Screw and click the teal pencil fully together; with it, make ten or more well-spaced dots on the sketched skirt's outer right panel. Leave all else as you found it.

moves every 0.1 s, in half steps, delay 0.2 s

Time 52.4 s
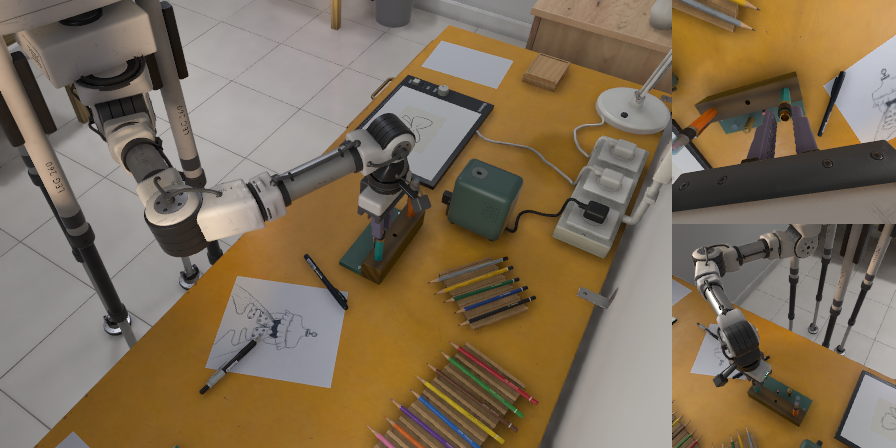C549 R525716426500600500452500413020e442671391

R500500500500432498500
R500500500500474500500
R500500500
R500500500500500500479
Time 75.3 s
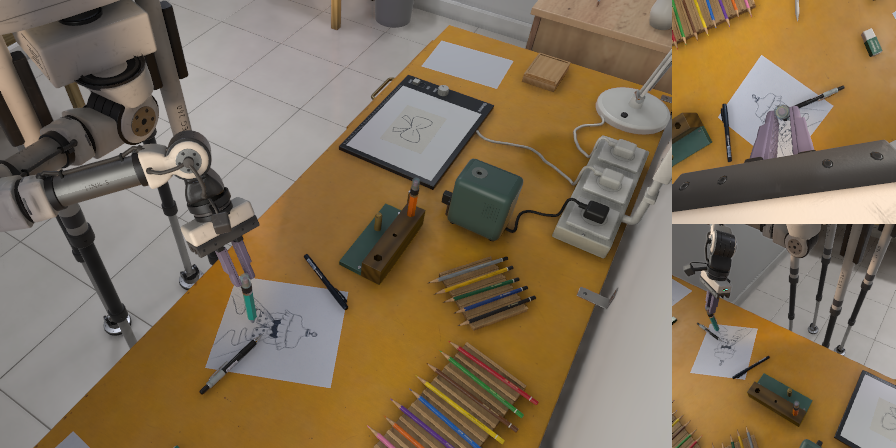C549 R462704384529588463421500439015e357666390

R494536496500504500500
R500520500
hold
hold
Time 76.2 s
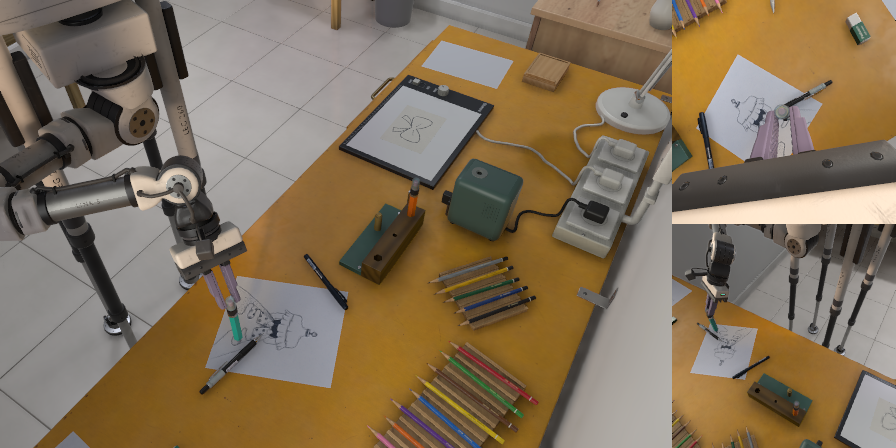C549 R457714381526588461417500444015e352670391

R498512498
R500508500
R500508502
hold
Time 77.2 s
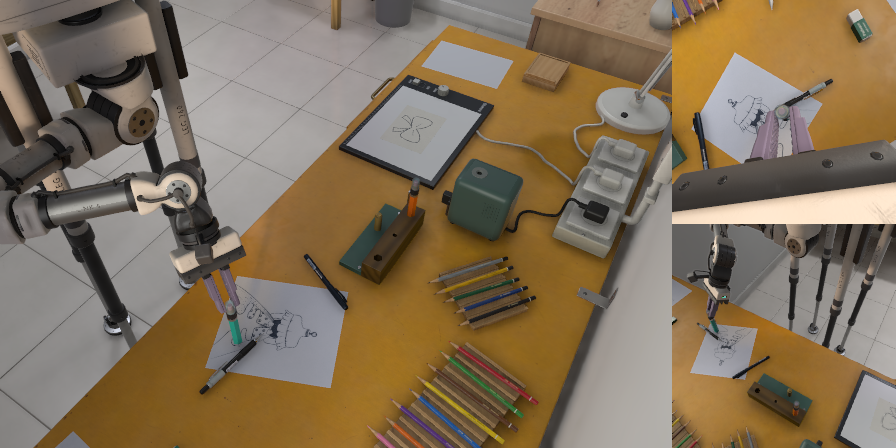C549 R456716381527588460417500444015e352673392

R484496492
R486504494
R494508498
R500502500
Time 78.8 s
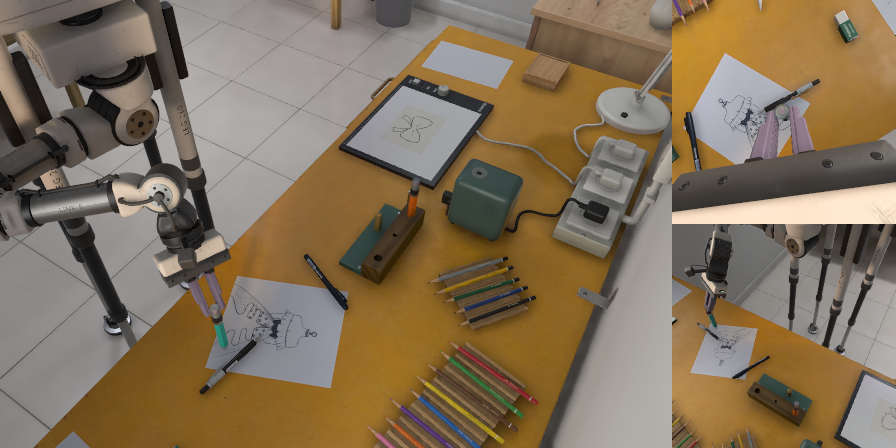C549 R449715378526588461417500445015e345674396

R498494500
R490492496
R482496492
R486506494
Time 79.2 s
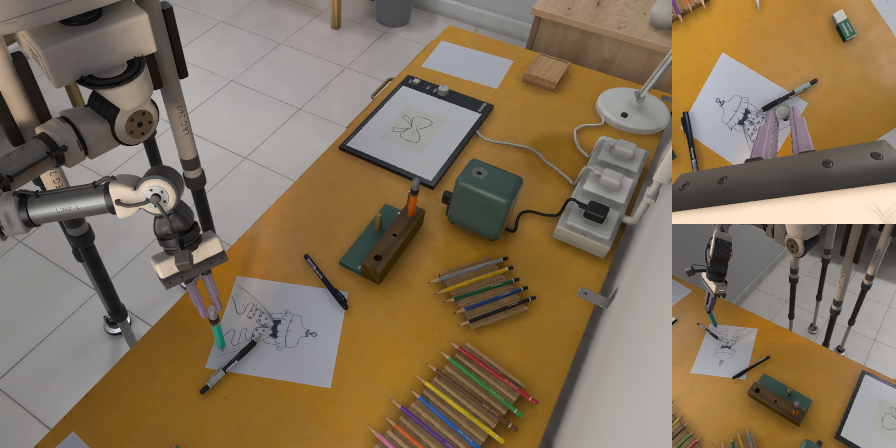C549 R449716378526588461417500444015e344674397

R496510498e496498504
R500502500
R500494502
R498494510
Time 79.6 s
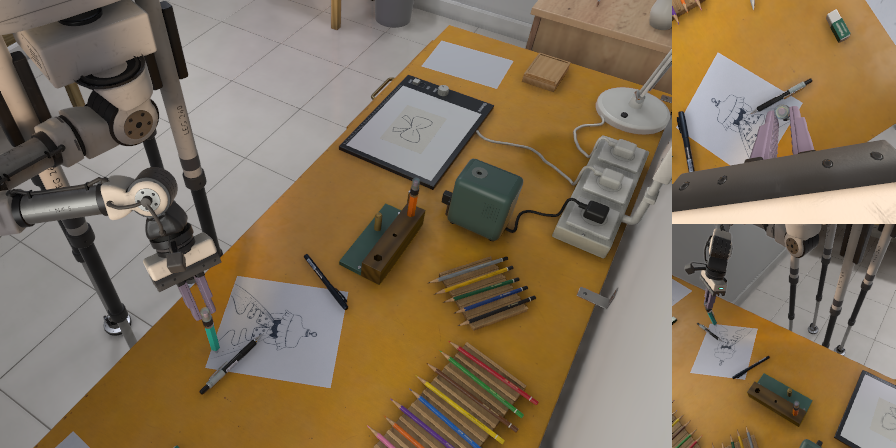C549 R446716377526588461417500444015e341675399

R498498518
R498504516
R500508506
R500502500
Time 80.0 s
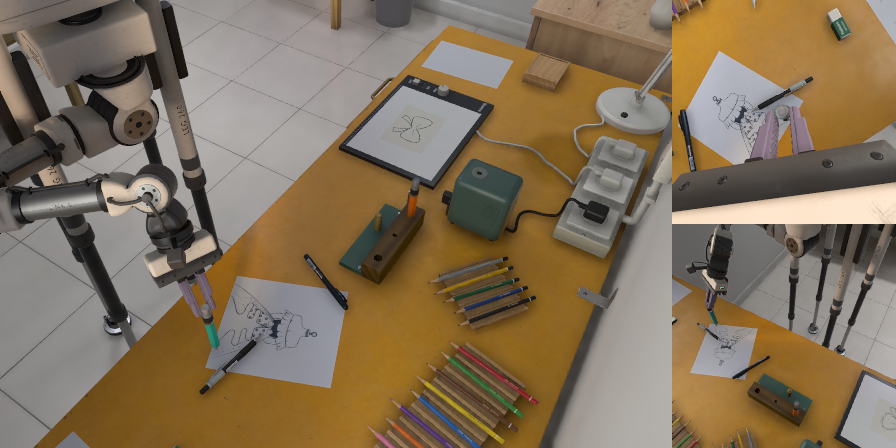C549 R446716379526588461417500444015e341674399

R500494502
R502494510
R504498518
R502504514
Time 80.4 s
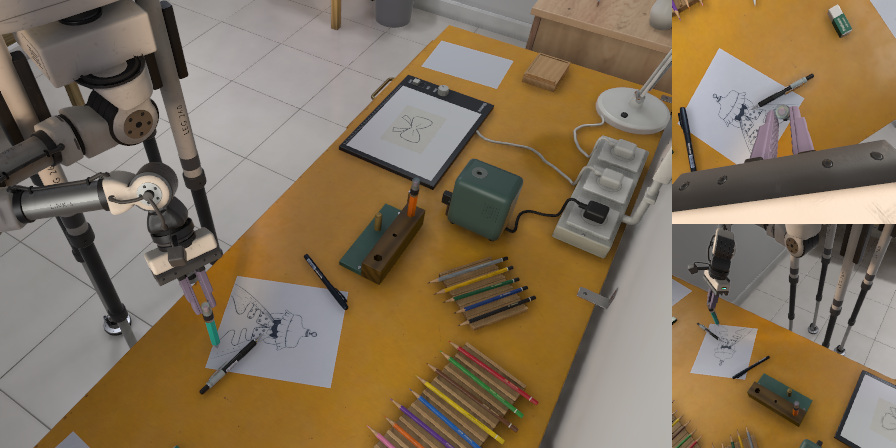C549 R446716380526588461417500444015e341674399

R500508506
R500502500
R502494498
R508494492
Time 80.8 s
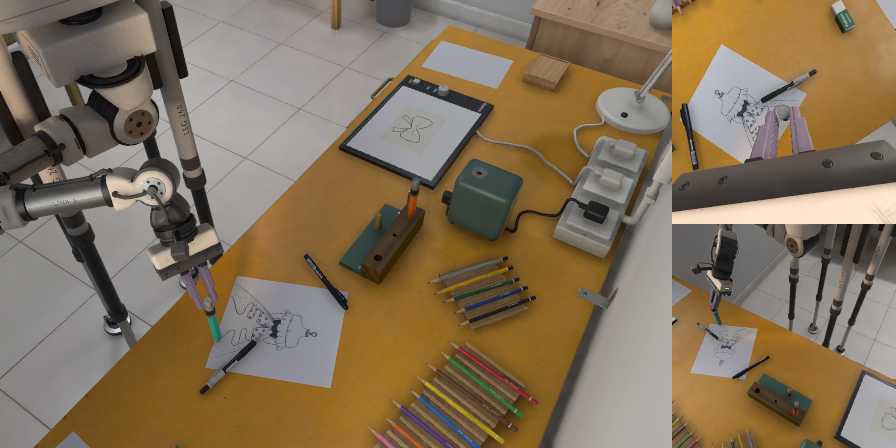C549 R446716382526588461417500444015e342674398

R514498488
R512506492
R506508496
R500502498
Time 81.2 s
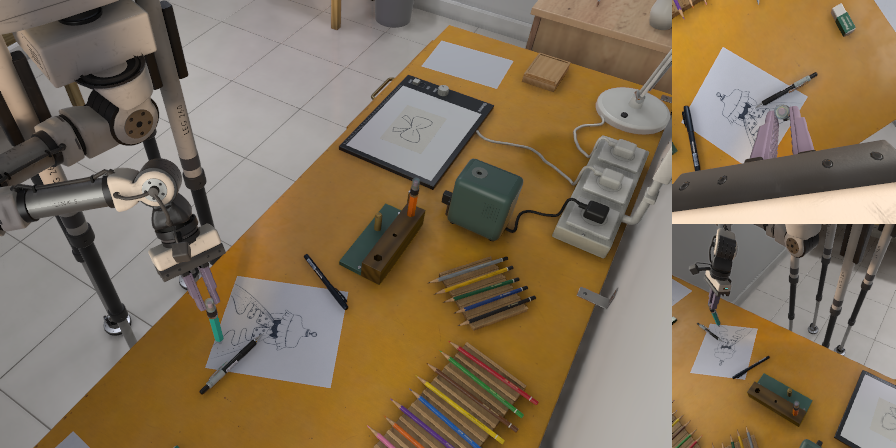C549 R448716381526588461417500444015e343673397

R500494500
R510494504
R518496508
R514504506
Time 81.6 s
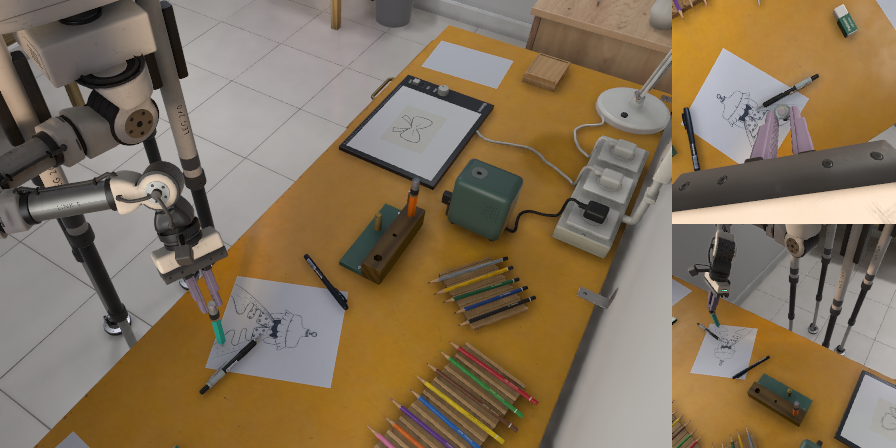C549 R448716380526588461417500444015e344674397

R504510502
R500502500
R498494502
R492494506
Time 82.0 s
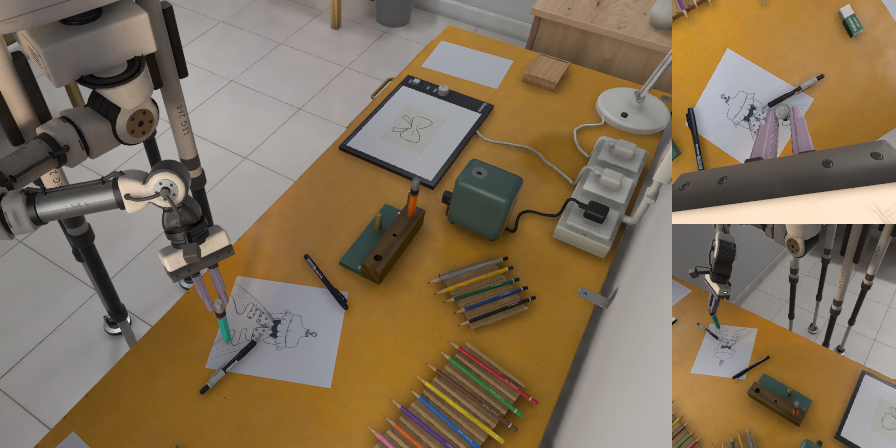C549 R451716381526588461417500444015e346673395

R486498512
R488504510
R496510506
R500504500
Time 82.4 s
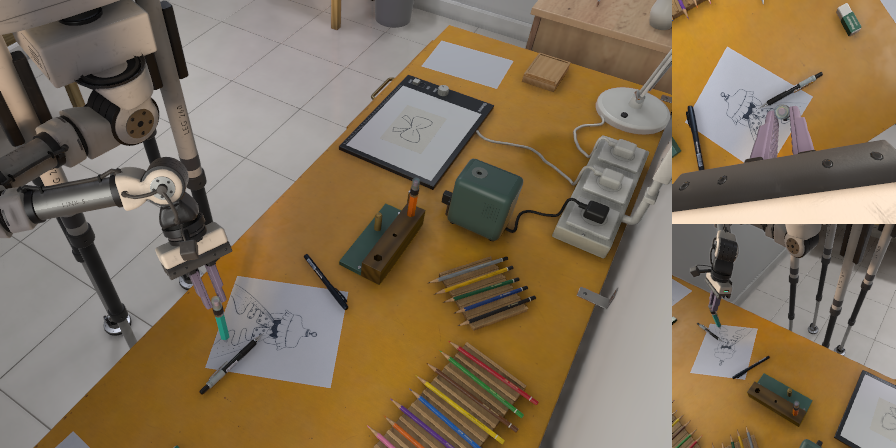C549 R450716382526588461417500445015e345673396

R500494502
R506494506
R512496512
R512504510
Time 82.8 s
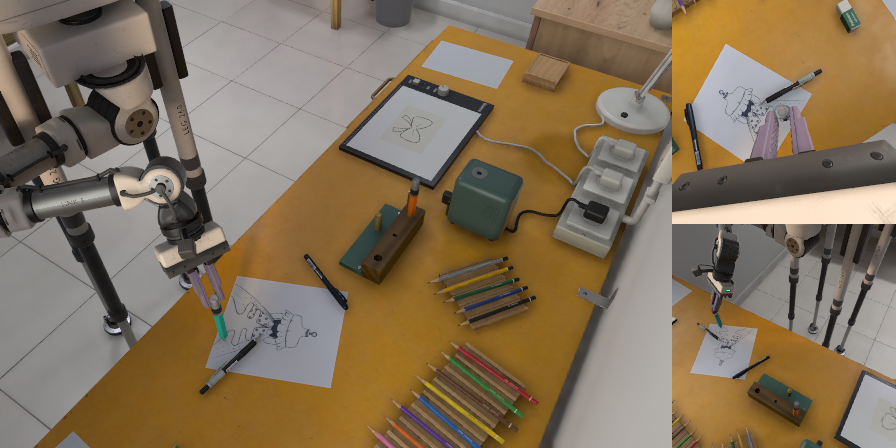C549 R449716383526588461417500444015e345674396

R506510504
R500504500e500492502
R498494502e502490502
R500494508e506492500
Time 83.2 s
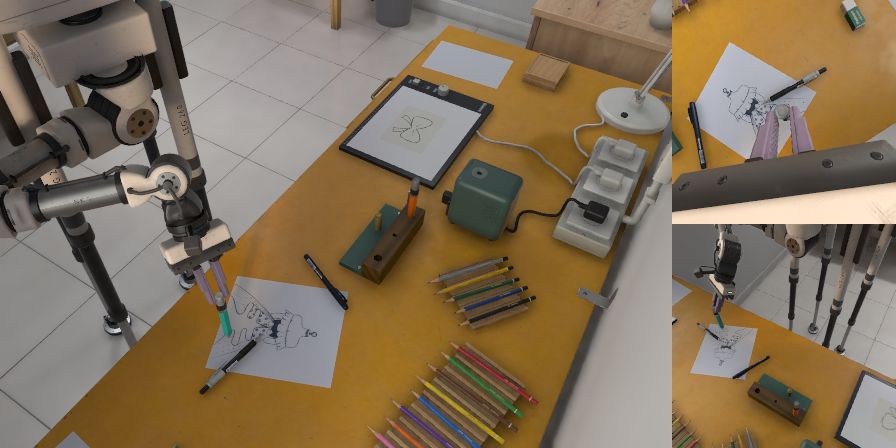C549 R451716385526588460417500445015e347673395

R500498516
R500506514
R500510506
hold
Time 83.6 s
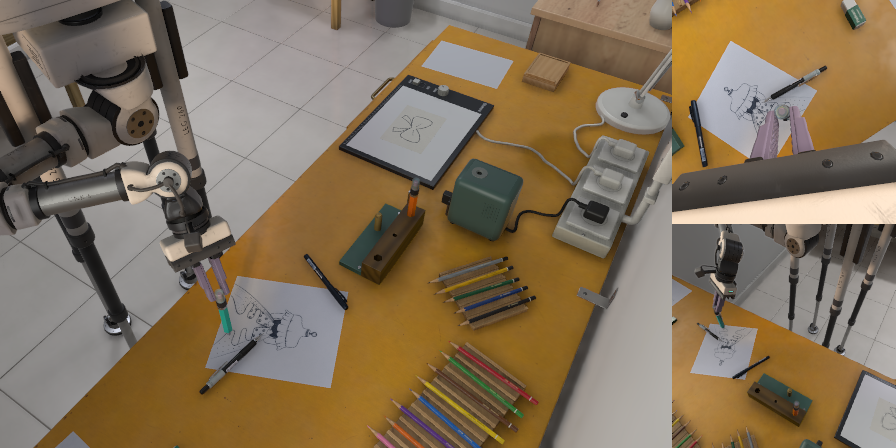C549 R451716387526588461417500445015e347672395

hold
hold
R502490500
R502474500
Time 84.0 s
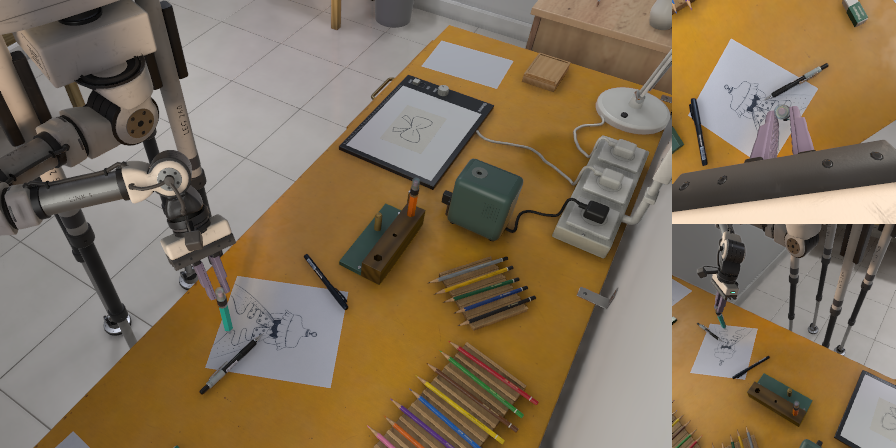C549 R451716387526588460417500444015e347672395

R510456504500494500500
R522446513500488500500
R549448527500484500500
R571456538500480500500
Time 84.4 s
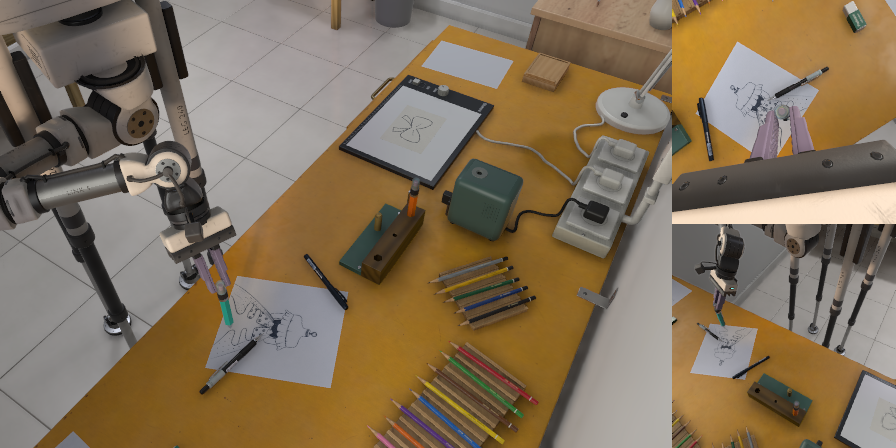C549 R452712388527588461418500443015e348670394

R587468546500478500500e591464462
R593480550500478500500e599464466
R595488552500478500500
R595494554500476500500
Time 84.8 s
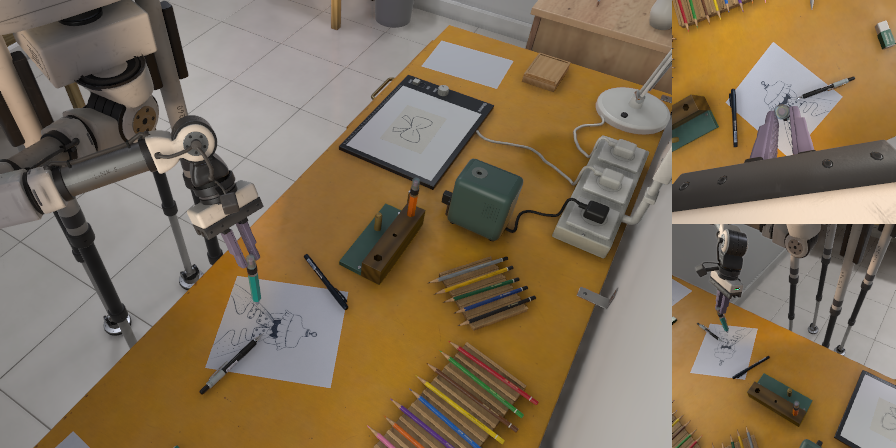C549 R467702396532588466427500431015e362663388

R597496552500476500500
R597498552500476500500e604486487
R595500552500476498500
R595500552500478498500
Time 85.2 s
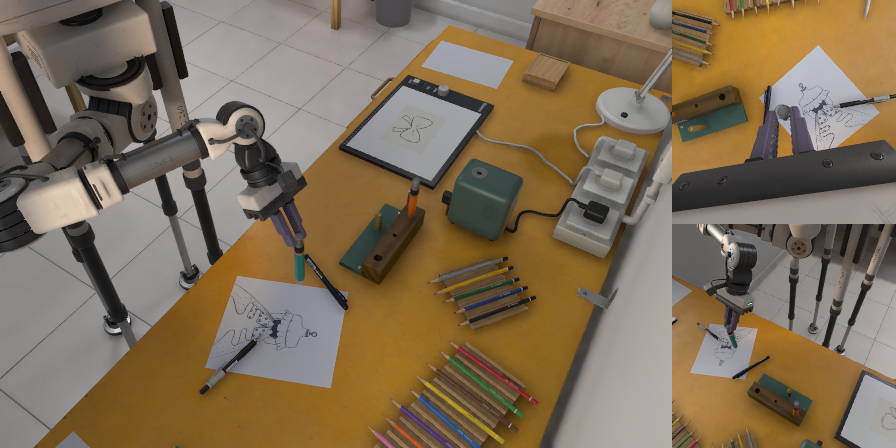C549 R488700407537589472440499420015e384659382

R595500552500478498500
R595500552500478500500e598494512
R589500548500478500500
R579502542500480498500
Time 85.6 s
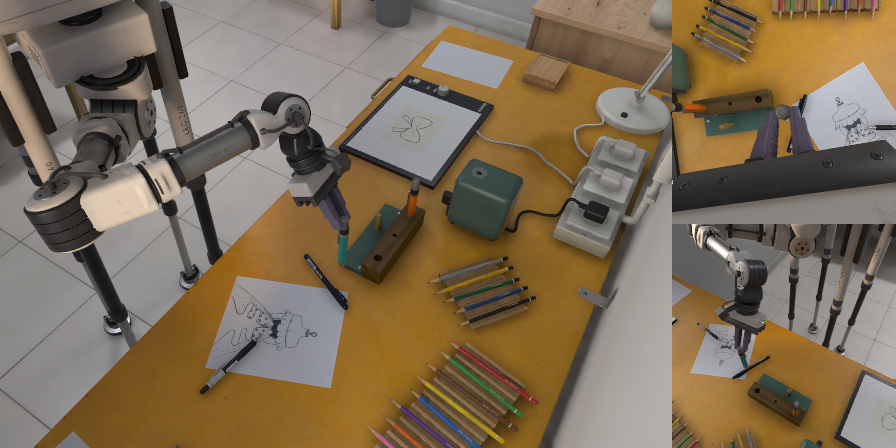C549 R508701417541588478454499411015e406658382

R557512531500484498500
R534522519500490500500
R516524508
R504522504
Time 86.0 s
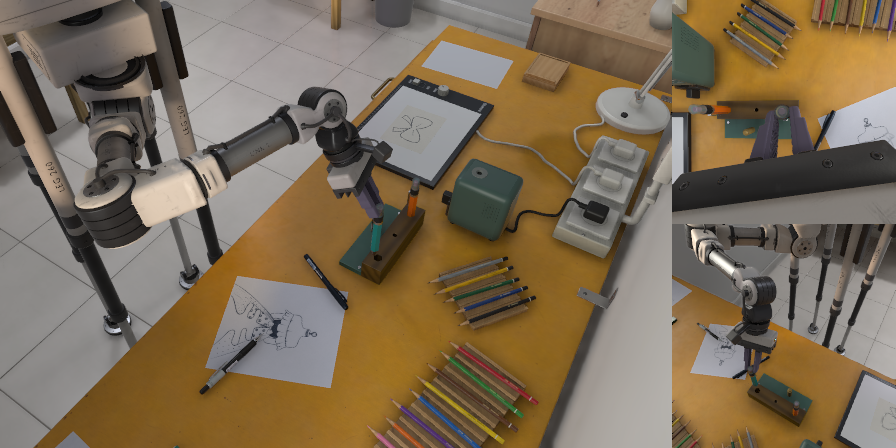C549 R523703425543589483466499406015e422658385

R500512500500500498500
hold
hold
hold
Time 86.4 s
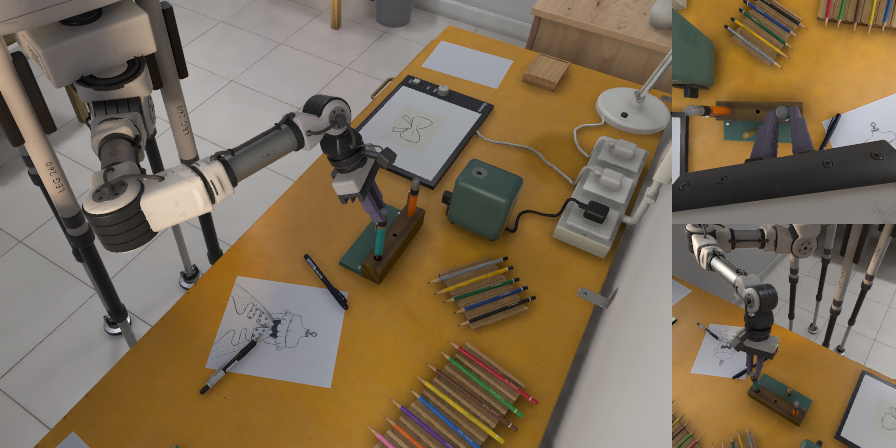C549 R524706426544588484467499406015e424661385

R498512500
R498524500e498504498
R498530500
R500528500
R500530500
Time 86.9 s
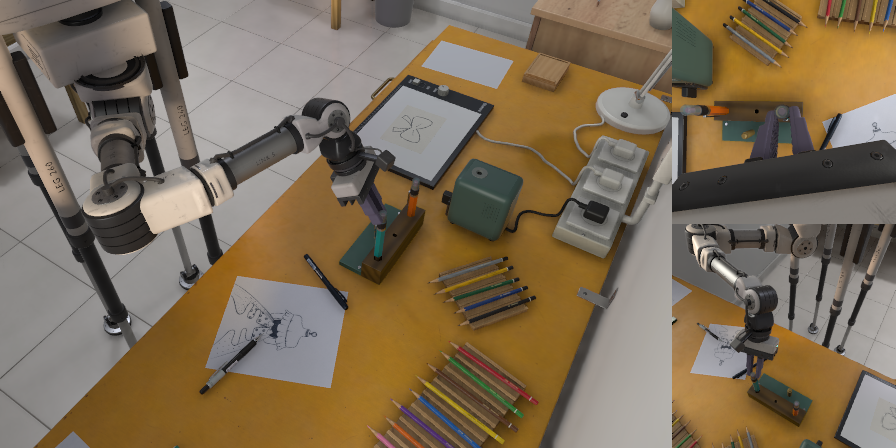C549 R524708426544588484467499406015e424662384

R498528500
R498522500
R500514500500500502517
R500508500
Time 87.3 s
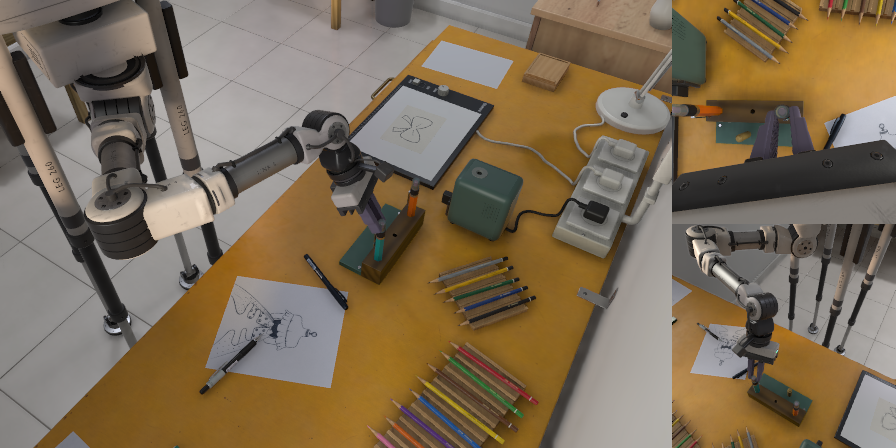C549 R524714426544588484467499406015e424664384

hold
hold
R500496500
R500482500
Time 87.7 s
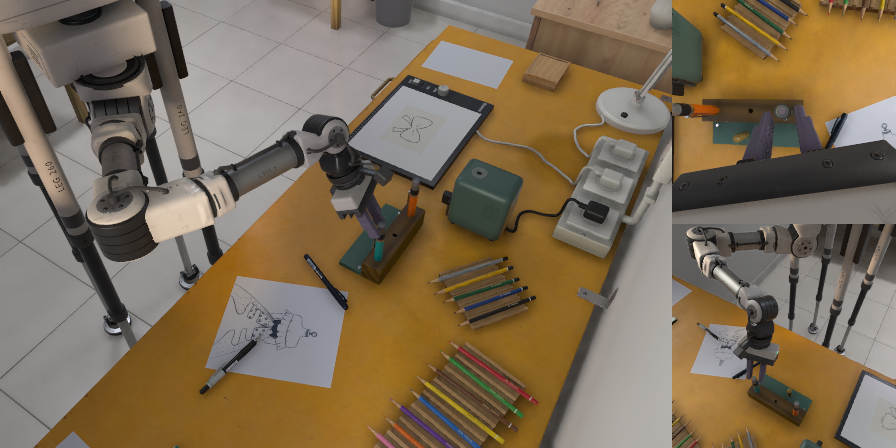C549 R523716426544588484467499406027e424665384

R498468500500500500537
R490456504
R478446509
R460442515e472462501
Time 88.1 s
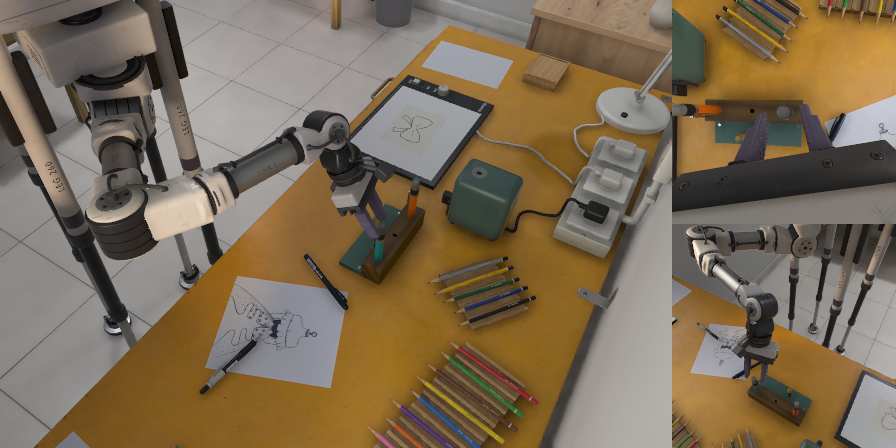C549 R524714426544588484467499406039e424664384

R446444517
R444456517
R450468517
R462480513
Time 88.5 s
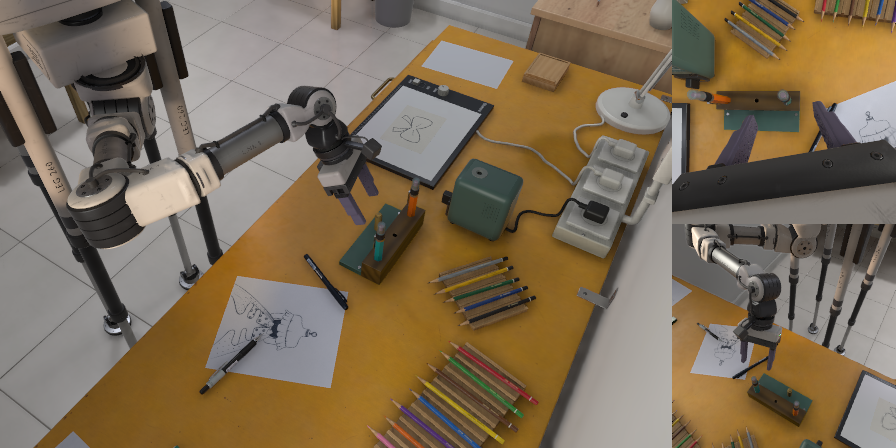C549 R518703428544588484467499406069e419657384

R474488509
R486494504
hold
hold
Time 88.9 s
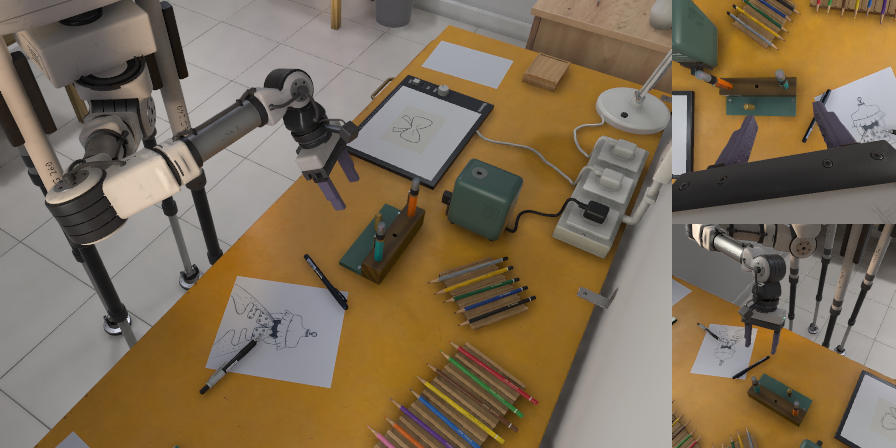C549 R508697431544588484467499406069e413655384

hold
hold
hold
hold
